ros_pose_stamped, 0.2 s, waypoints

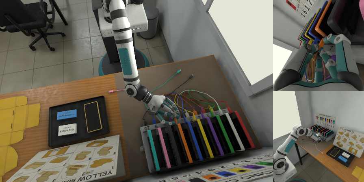R 805 212 918, 68 72 -16, -26 3 -97, 0, tips 0 -8 147, 34 -11 146, 3 0 148, -4 9 148, -10 -2 148. Base. Camera 921 6 1599, -39 5 -92, 18 98 -2
pose: {position: {x: 0.8047, y: 0.2118, z: 0.9179}, orientation: {x: -0.676, y: 0.353, z: -0.174, w: 0.623}}
gripper: {position: 0.0000}
thumb: {thumb_x: 0.0000, thumb_y: -0.0076, thumb_z: 0.1466}
index: {index_x: 0.0340, index_y: -0.0110, index_z: 0.1460}
middle: {middle_x: 0.0030, middle_y: -0.0003, middle_z: 0.1479}
ring: {ring_x: -0.0045, ring_y: 0.0090, ring_z: 0.1483}
little: {little_x: -0.0096, little_y: -0.0016, little_z: 0.1481}
base: {forward: 0.0000, left: 0.0000, turn_left: 0.000}

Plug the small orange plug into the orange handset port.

pose: {position: {x: 0.8039, y: 0.2117, z: 0.9187}, orientation: {x: -0.676, y: 0.353, z: -0.175, w: 0.623}}
thumb: {thumb_x: 0.0000, thumb_y: -0.0006, thumb_z: 0.1427}
index: {index_x: 0.0286, index_y: -0.0090, index_z: 0.1440}
middle: {middle_x: -0.0051, middle_y: -0.0065, middle_z: 0.1425}
ring: {ring_x: 0.0021, ring_y: -0.0031, ring_z: 0.1404}
little: {little_x: 0.0025, little_y: 0.0013, little_z: 0.1411}
base: {forward: -0.0001, left: 0.0002, turn_left: 0.000}
